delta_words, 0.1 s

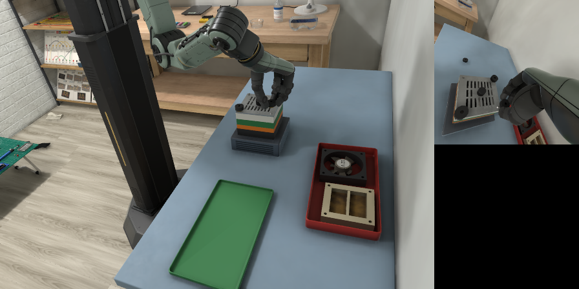R 94 448 778, 0 100 0, 87 0 50, 17, tips 19 38 148, 31 74 150, 8 73 149, -14 52 67. Camera 623, -7 60 80, 99 12 0

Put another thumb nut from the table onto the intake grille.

R down 14 away 1 tipaway 0 close 15t501513497i499493498m500495498r500500500
